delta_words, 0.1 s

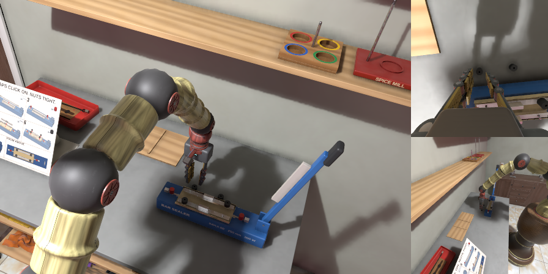R 57 1017 869, 0 100 0, 91 0 -42, 33. Base. Camera 1081, 6 68 73, 100 -9 0

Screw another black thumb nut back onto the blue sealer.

R right 1 down 19 near 1 tipaway 0
